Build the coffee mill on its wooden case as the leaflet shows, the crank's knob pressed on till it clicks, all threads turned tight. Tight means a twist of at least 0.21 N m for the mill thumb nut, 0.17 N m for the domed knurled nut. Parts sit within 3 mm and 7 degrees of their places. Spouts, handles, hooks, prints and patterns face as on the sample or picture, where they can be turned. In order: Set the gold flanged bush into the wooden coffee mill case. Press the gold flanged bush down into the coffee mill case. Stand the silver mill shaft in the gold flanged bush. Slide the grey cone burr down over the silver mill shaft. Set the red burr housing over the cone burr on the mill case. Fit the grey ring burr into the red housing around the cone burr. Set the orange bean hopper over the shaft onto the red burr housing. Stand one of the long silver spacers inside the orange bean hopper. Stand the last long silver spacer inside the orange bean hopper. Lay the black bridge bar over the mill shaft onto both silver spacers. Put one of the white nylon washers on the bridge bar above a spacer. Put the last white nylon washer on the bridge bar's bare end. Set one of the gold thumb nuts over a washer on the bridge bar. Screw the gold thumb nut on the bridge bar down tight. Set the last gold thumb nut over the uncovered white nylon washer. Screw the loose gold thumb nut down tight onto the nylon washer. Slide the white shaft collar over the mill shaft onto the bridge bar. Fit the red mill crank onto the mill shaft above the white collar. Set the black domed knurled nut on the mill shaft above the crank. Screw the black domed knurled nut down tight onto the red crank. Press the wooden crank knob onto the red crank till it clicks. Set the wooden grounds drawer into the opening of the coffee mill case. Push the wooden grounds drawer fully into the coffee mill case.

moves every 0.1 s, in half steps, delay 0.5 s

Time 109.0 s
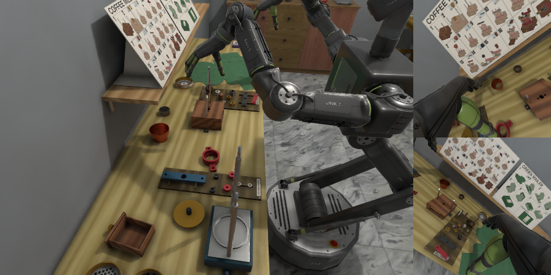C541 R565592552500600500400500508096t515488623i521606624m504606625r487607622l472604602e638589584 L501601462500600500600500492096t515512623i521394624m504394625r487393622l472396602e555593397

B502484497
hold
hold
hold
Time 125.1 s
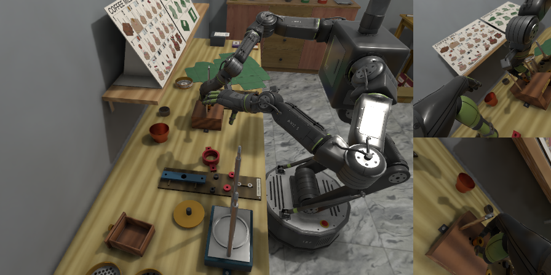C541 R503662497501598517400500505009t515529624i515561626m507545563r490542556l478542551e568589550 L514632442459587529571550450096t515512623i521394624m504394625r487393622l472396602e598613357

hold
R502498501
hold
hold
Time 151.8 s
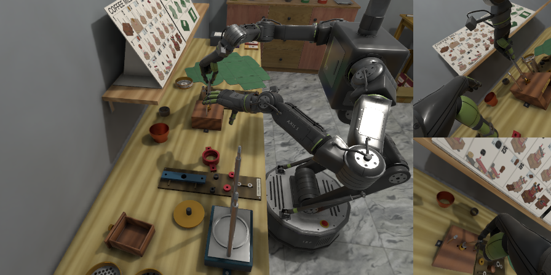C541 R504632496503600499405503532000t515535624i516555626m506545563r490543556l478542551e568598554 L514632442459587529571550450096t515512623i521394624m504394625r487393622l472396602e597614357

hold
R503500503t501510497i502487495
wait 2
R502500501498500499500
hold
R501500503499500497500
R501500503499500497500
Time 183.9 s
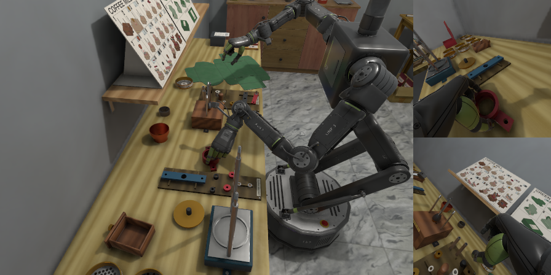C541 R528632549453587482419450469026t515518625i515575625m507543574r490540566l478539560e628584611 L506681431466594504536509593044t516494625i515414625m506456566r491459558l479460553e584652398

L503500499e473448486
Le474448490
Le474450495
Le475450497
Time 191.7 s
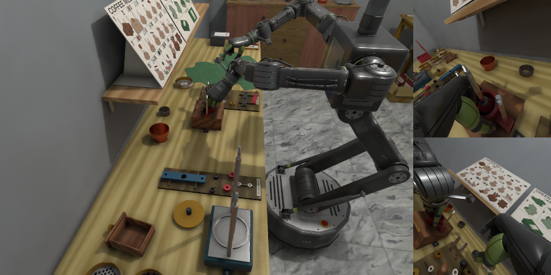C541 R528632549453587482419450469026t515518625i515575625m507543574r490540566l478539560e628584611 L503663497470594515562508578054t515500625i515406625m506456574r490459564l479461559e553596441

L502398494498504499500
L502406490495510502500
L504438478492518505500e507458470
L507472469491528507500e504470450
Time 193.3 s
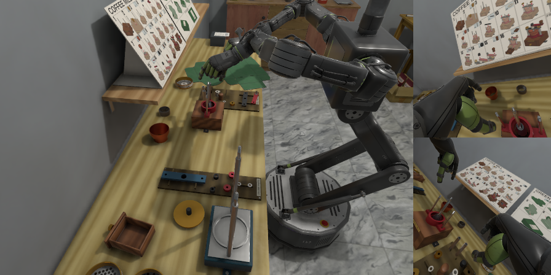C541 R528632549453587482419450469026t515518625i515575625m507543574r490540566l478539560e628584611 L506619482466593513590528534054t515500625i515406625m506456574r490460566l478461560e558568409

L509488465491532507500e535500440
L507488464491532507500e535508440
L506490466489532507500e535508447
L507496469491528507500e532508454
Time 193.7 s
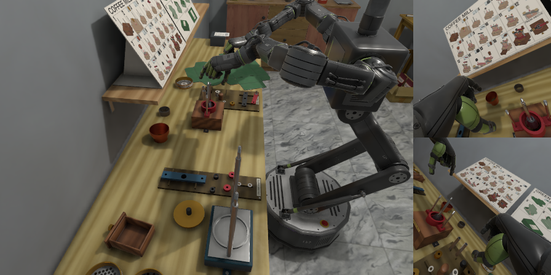C541 R528632548453587482419450469026t515518625i515575625m507543574r490540566l478539560e628584611 L507617475464592514593536507054t515500625i515406625m506456574r490460566l478461560e563567395

L506514479494520504500
L502526488497510501500
L501520496
L503506499500500500500
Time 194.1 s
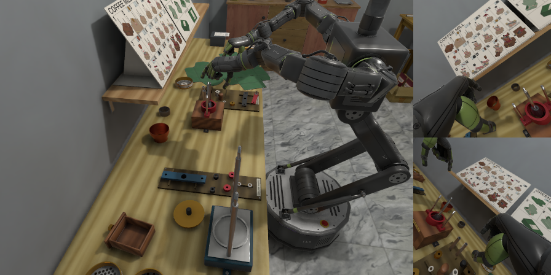C541 R528632548453587482419450469026t515518625i515575625m507543574r490540566l478539560e628584611 L508615467462591515590540481054t515500625i515406625m506456574r490460566l478461560e570568382

hold
hold
hold
hold
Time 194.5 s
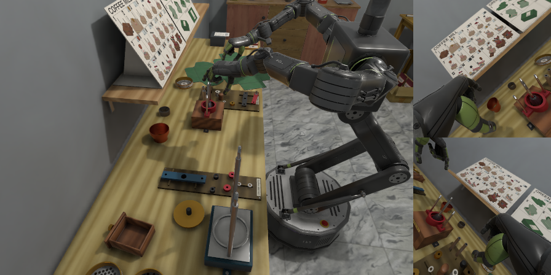C541 R528632548453587482419450469026t515518625i515575625m507543574r490540566l478539560e628584611 L509617463461591516584542465054t515500625i515406625m506456574r490460566l478461560e575571375

B504500500
B515500500
B529500501
B539500501
B543500501
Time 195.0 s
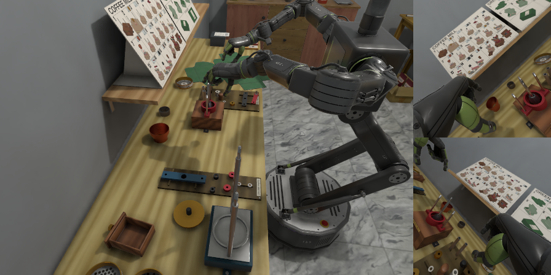C541 R528632548453587482419450469026t515518625i515575625m507543574r490540566l478539560e628584611 L509618463461591516584542465054t515500625i515406625m506456574r490460566l478461560e574572375

B541500501
B531500501
B516500500
hold
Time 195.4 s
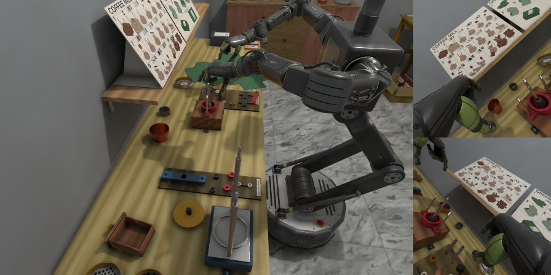C541 R521631549453586482419449469026t515518625i515575625m507543574r490540566l478539560e621584612 L502617463461591516584542465054t515500625i515406625m506456574r490460566l478461560e568572376

hold
hold
hold
hold
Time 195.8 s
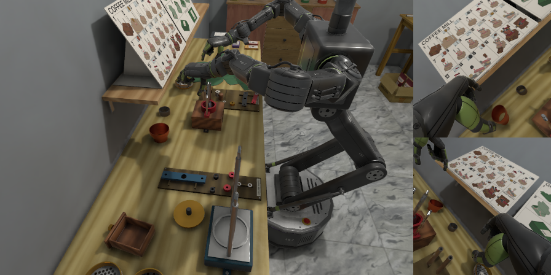C541 R502633551454587482419451469026t515518625i515575625m507543574r490540566l478539560e604584614 L483619465462591516584541466054t515500625i515406625m506456574r490460566l478461560e552572378

hold
hold
hold
hold
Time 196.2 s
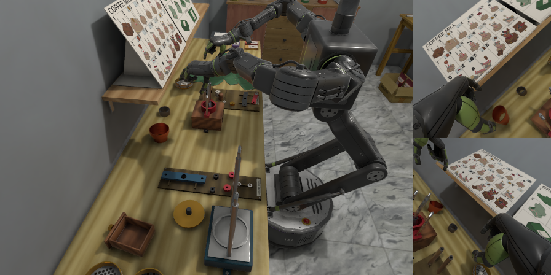C541 R505631551453586482419450469026t515518625i515575625m507543574r490540566l478539560e604584614 L486618465461591516584542466054t515500625i515406625m506456574r490460566l478461560e551571377

R499500497t500499500i500501500
R488510491497506497500t500488500i500513500
R478520483495514492500
R464532476492522488500
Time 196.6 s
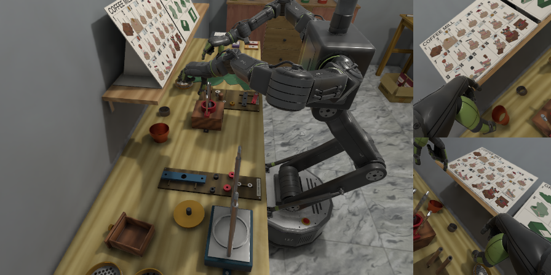C541 R503632551453587482419450469026t515518625i515575625m507543574r490540566l478539560e603584614 L485619465462591516584542466054t515500625i515406625m506456574r490460566l478461560e551572378

R454542468488526485500
R452548463487528484500
R452548463487528484500
R451548465487530484500 L503498499
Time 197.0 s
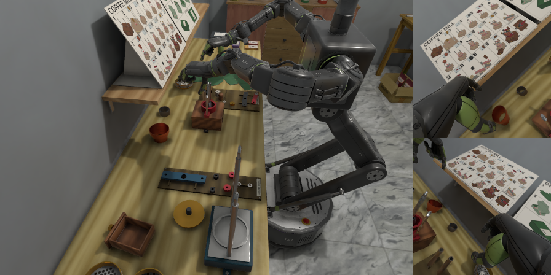C541 R502634550454587482417451472036t515512625i515583626m507543574r490540566l478539560e601584614 L485618465461591516584542466054t515500625i515406625m506456574r490460566l478461560e551572378

R451548465487530484500e421516447
R451548465487528483500e427512443
R450548467487528483500
R450548467487530483500
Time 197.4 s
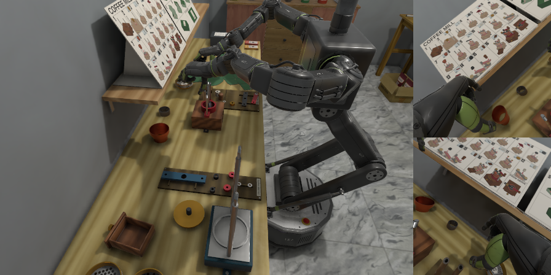C541 R492644543462591483409460493045t515506625i515588625m507543574r490540566l478539560e585587608 L485618465461591516584542466054t515500625i515406625m506456574r490460566l478461560e551572378

R450548467487530484500
R452550467487528484500
R449550466487528483500
R442544460488526485500e449530408
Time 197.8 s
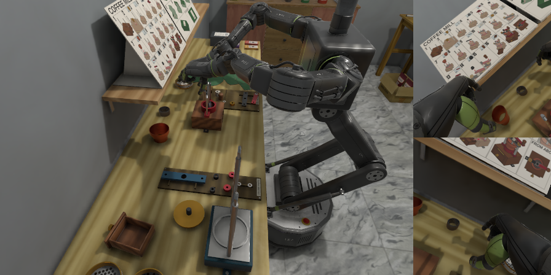C541 R480656535470594481405473518045t515506625i515588625m507543574r490540566l478539560e568590597 L485619465461591516584542466054t515500625i515406625m506456574r490460566l478461560e551572378

R436538453492522488500e455530398
R434524452495514492500e462530394
R438512454497508497500
R452502463
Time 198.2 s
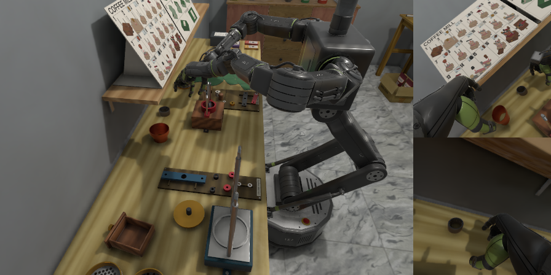C541 R469667528478595477409488541045t515506625i515588625m507543574r490540566l478539560e555597582 L485618465461591516584542466054t515500625i515406625m506456574r490460566l478461560e551572378

R467500475502500501500
R483496489
hold
R501496503499500502500
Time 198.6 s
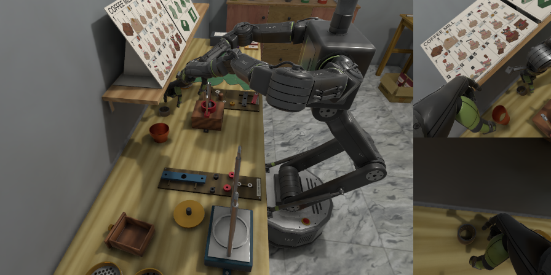C541 R455674517483595474416499553045t515506625i515588625m507543574r490540566l478539560e546604561 L485619465461591516584542466054t515500625i515406625m506456574r490460566l478461560e551571378

hold
R503500503
R500508504
R497518503
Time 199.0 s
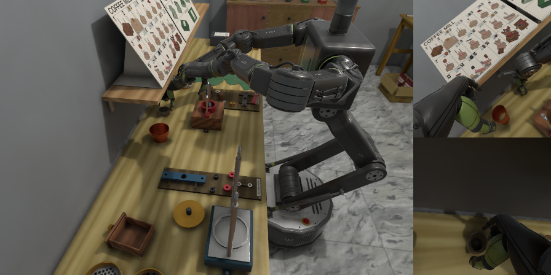C541 R448674511482595475416499554045t515506625i515588625m507543574r490540566l478539560e543608547 L485619465461591516584542466054t515500625i515406625m506456574r490460566l478461560e551571378

R497520503
R501516503
R503508503
hold
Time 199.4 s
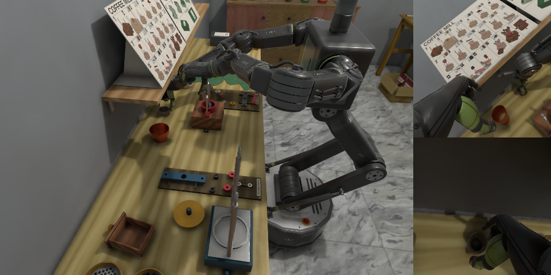C541 R448675512482595475416498554045t515506625i515588625m507543574r490540566l478539560e543608547 L485619465461591516584542466054t515500625i515406625m506456574r490460566l478461560e551571378

hold
Rt500505500i500495500
hold
Ri500495500
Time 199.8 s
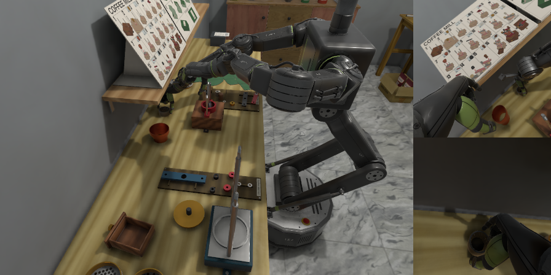C541 R447679512482595475416498554045t515506625i515588625m507543574r490540566l478539560e544611544 L485619465461591516584542466054t515500625i515406625m506456574r490460566l478461560e551571378

Rt500504500i500495500
Ri500495500
Rt500503500i500495500
Rt500503500i500501500
Rt500502500i500497500
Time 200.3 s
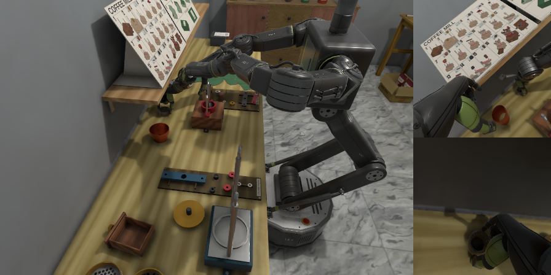C541 R447679512482595475416498554039t515509625i515584625m507543574r490540566l478539560e544612544 L485619465461591516584542466054t515500625i515406625m506456574r490460566l478461560e551571378

Rt500510499i501489499m500500498r500500498l501500498
Rt501517498i502480497m500500497r500500497
Rt501519497i502479496m500500497r500500497l501500497
Rt501521496i502478495m500500497r500500497
Rt501522496i502479496m500500497r500500497l501500498
Rm500500497r500500497l500500498
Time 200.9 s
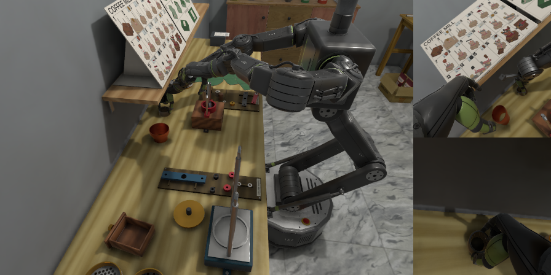C541 R447679512482595475416498554033t515513625i515580626m507543574r490540566l478539560e544612544 L485619465461591516584542466054t515500625i515406625m506456574r490460566l478461560e551571378

Rm500500497r500500497l500500498
hold
Rm500500497r500501497l500501498
hold
R502496505
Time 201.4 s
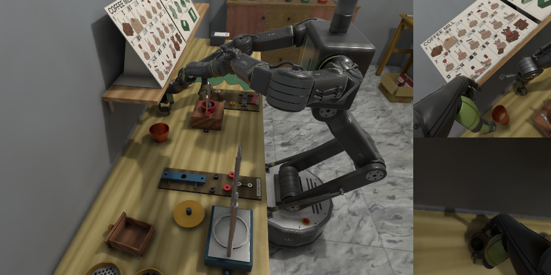C541 R447679512482595475416498554031t515514624i515578625m507543569r490540561l479539556e544612544 L485619465461591516584542466054t515500625i515406625m506456574r490460566l478461560e551571378

Rm500501498r500501499l500501498
hold
hold
R508484501m500501499r500501499
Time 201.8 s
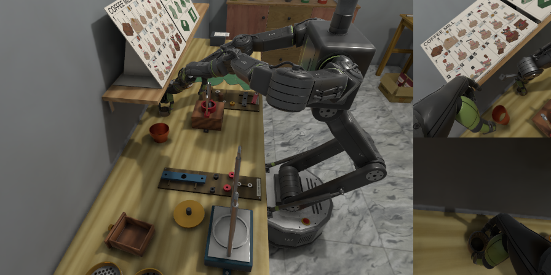C541 R447679512482595475416498554031t515514624i515578625m507543565r490541558l478540553e544612544 L485619465461591516584542466054t515500625i515406625m506456574r490460566l478461560e551571378

R515472499
R537472497
R561478497500502500500e503466561
R571470505499510502500e507458562
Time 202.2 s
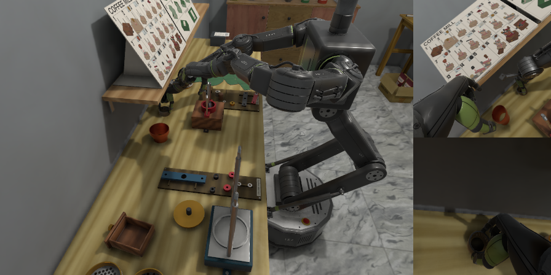C541 R447679512482595475416498554032t515514624i515578625m507544563r490542557l478541551e544612544 L485619465461591516584542466054t515500625i515406625m506456574r490460566l478461560e551571378

R575454517500518500500
R572438531500528500500
R566426539500534500500
R565422543501536498500
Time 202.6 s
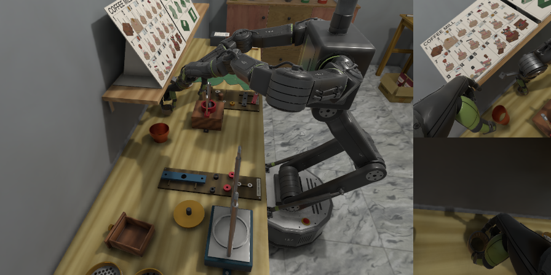C541 R453676512482595475416498554032t515514624i515578625m507545562r490542556l478541551e544608550 L485619465461591516584542466054t515500625i515406625m506456574r490460566l478461560e551571378

R567422544501536498500e517452536
R567422544499536497500e518450532
R565422543499538497500e519452528
R564426541501536498500
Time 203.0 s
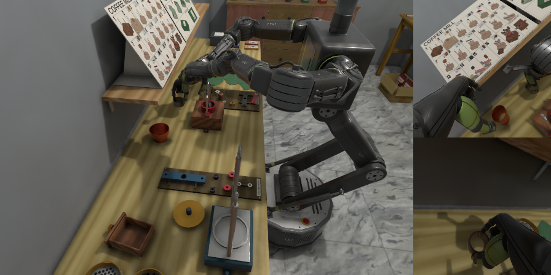C541 R468666517477595478426498568032t515514624i515578625m507545562r490542556l478541551e546598564 L485618465461591516584542466054t515500625i515406625m506456574r490460566l478461560e551572378

R558430539501532498500
R545446529501526498500
R531462520501518498500
R517480511500510500500
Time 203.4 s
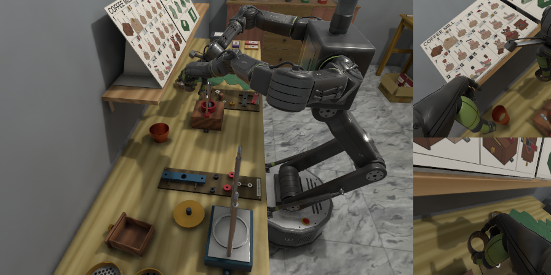C541 R482650527472595485448498585032t515514624i515578625m507545562r490542556l478541551e551588574 L485619465461591516584542466054t515500625i515406625m506456574r490460566l478461560e551572378

R507492505
Rt503521496r499501500
hold
hold
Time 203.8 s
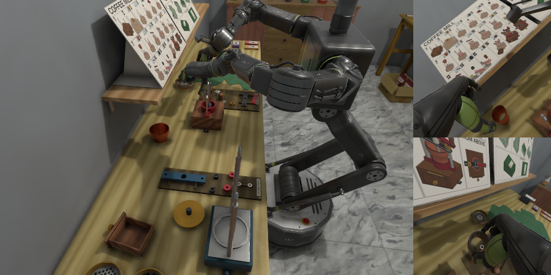C541 R493637534470595491467498594032t515514624i515578625m507545562r490542556l478541551e555581579 L485618465461591516584542466054t515500625i515406625m506456574r490460566l478461560e551572378

hold
hold
R501498498
hold
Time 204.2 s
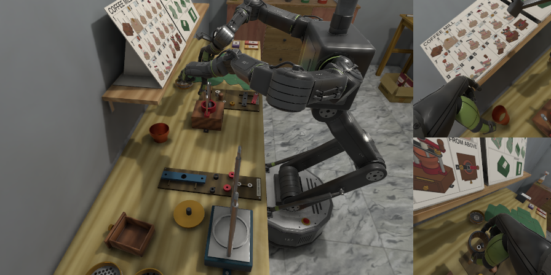C541 R494636535470595492470498595032t515514624i515578625m507545562r490543556l478541551e555580580 L485619465461591516584542466054t515500625i515406625m506456574r490460566l478461560e551572378

hold
hold
B496500500
B483500499
B468500499
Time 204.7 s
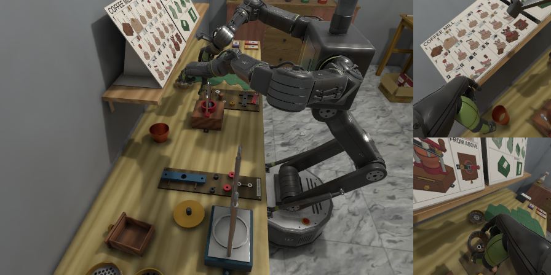C541 R494636535470595492470498595032t516514624i515578625m507545562r490543556l478541551e555580580 L485619465461591516584542466054t515500625i515406625m506456574r490460566l478461560e551572378

Rt500521497 B456501499
R515488499 B454501498
B460501498
B474500499
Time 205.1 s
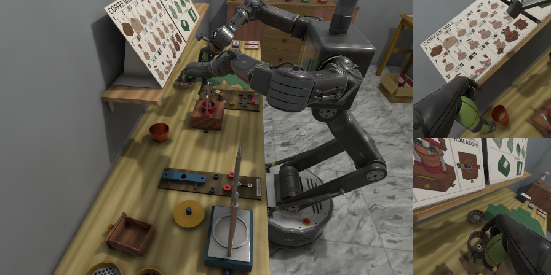C541 R494636535470595492470498595032t516514624i515578625m507545562r490543556l478541551e556580579 L485619465462591516584541466054t515500625i515406625m506456574r490460566l478461560e551572378

hold
hold
hold
hold
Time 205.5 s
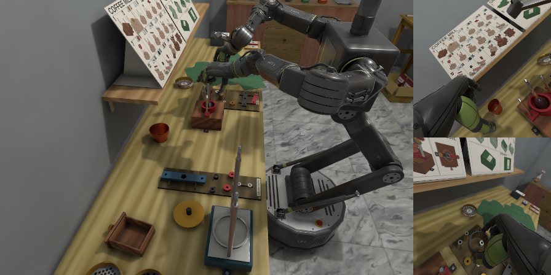C541 R515635533469595492470498596032t515514624i515578625m507545562r490543556l478541551e573580578 L507617463461590517583543465054t515500625i515406625m506456574r490460566l478461560e568572375

hold
hold
hold
hold
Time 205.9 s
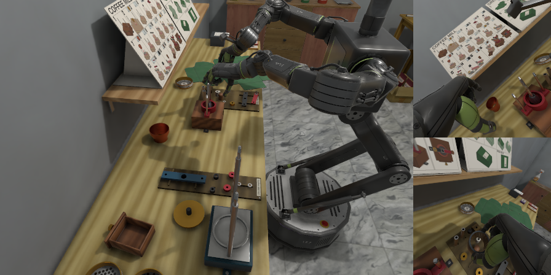C541 R517636533470595492471498596032t515514624i515578625m507545562r490543556l478541551e580580576 L508619463462591516584542465054t515500625i515406625m506456574r490460566l478461560e574572375

hold
hold
R496484482 L509504482501506503500
R489472462t503522496 L514512462502512505500
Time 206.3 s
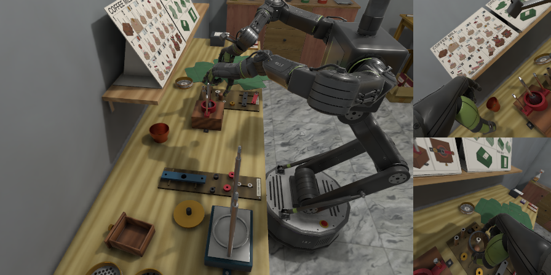C541 R518635532469595492471498596032t515514624i515578625m507545562r490543556l478541551e580580577 L509618462461591516584542465054t515500625i515406625m506456574r490460566l478461560e574572375

R478460439 L518522440504518506500
R471452423 L518528428505520508500
R468448418e470476419 L518534428505520508500
R468446418e476474414 L517538438504520506500
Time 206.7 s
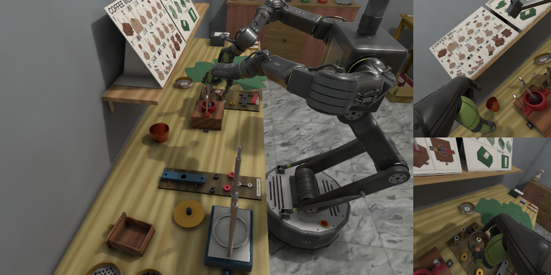C541 R517636532470595492471498596032t515514624i515578625m507545562r490543556l478541551e580580577 L509619462461591517583542464054t515500625i515406625m506456574r490460566l478461560e574572375

R469448422498500499500e479480411 L511536464503512503500
R471458428e484490415 L505530487501504503500
R478494449e489504438 L503516499500502500500
R490532471e492516465
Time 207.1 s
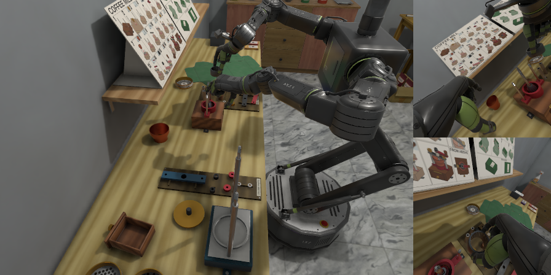C541 R512627518470595493471498596032t516514624i515578625m507545562r490543556l478541551e574577565 L512624449459588524576548455054t515500625i515406625m506456574r490460566l478461560e585580362

R498552489
R501556498
R504558501
R503556503t500521496
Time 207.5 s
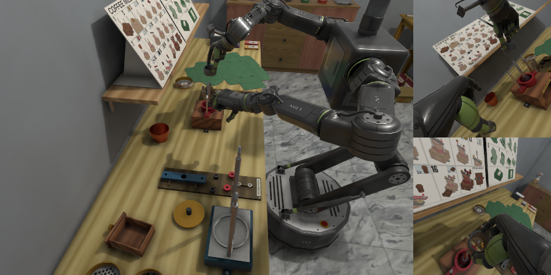C541 R505618500470595492471499596032t516514624i515578625m507545562r490543556l478541551e570573546 L514632442459586529571550450054t515500625i515406625m506456574r490460566l478461560e594587356

R503556503
R504556501
R504554501e496530494
R504554501e496528492
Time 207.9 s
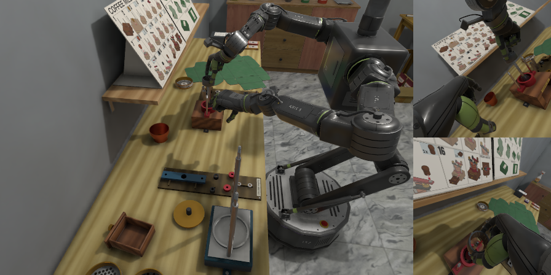C541 R503630498470595492471499596032t516514624i515578625m507545562r490543556l478541551e568578542 L514632442460587529571550450054t515500625i515406625m506456574r490460566l478461560e594587356

R502546501500500500500e497524490
R504536501
R503518503
hold
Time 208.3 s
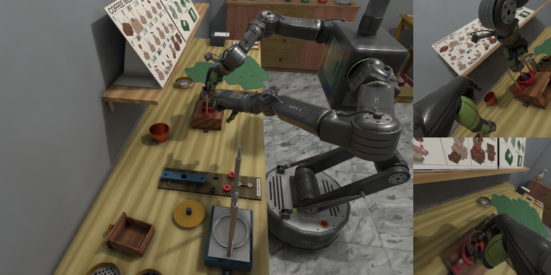C541 R504643498470595492470499595032t515514624i515578625m507545562r490543556l478541551e566586542 L514632442460587529571550450054t515500625i515406625m506456574r490460566l478461560e594587355

hold
hold
hold
Rt502521496
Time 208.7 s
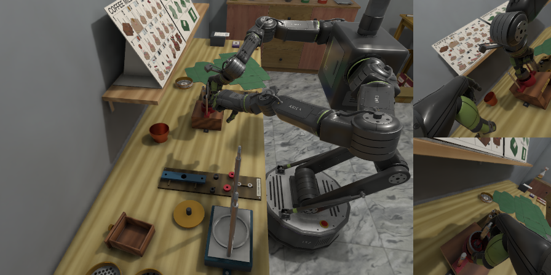C541 R504653498470595492470499595032t515514624i515578625m507545562r490543556l478541551e566591541 L514632442460587529571550450054t515500625i515406625m506456574r490460566l478461560e594587355

L502496505
hold
R503496503
hold
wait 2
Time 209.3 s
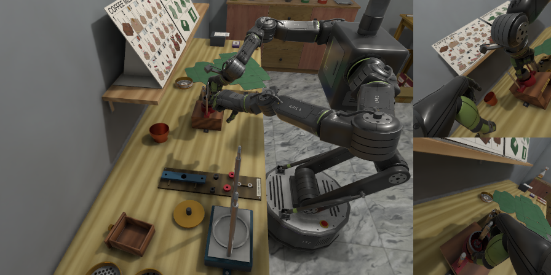C541 R504654498470595492470499595032t515514624i515578625m507545562r490543556l478541551e566592541 L514632442460587529571550450054t515500625i515406625m506456574r490460566l478461560e594587355

R502498501
R500502500
R502506501
R502506501
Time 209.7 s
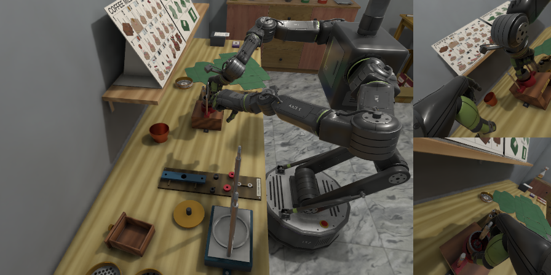C541 R504654498470595492470499595032t515514624i515578625m507545562r490543556l478541551e566592541 L514632442460587529571550450054t515500625i515406625m506456574r490460566l478461560e594587356

R502506501
R504506501
R504506501
R502506501
R502506501
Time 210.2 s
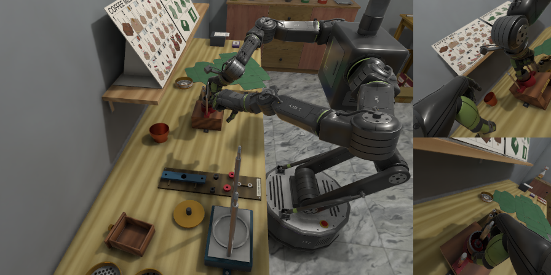C541 R503655498470595492470499596032t515514624i515578625m507545562r490543556l478541551e566593541 L514632442460587529571550450054t515500625i515406625m506456574r490460566l478461560e594587356

R504506501t503521497
R503506503
R501506503
R502504501
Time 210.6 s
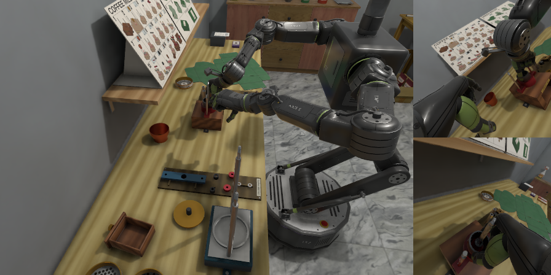C541 R503657498470595492470499595032t515514624i515578625m507545562r490543556l478541551e566594541 L514632442460587529571550450054t515500625i515406625m506456574r490460566l478461560e594587356

R504496501
hold
hold
hold
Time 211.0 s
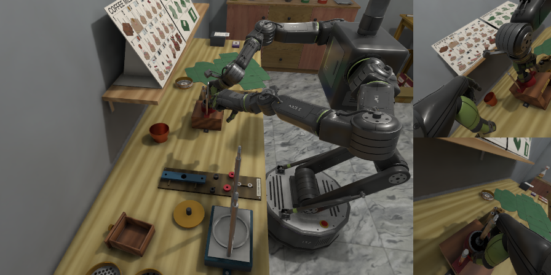C541 R503659498470595492470499595032t516514624i515578625m507545562r490543556l478541551e566595540 L514632442460587529571550450054t515500625i515406625m506456574r490460566l478461560e594587356

hold
hold
R502498501t500514498i501486498
Rt500503500i500497500
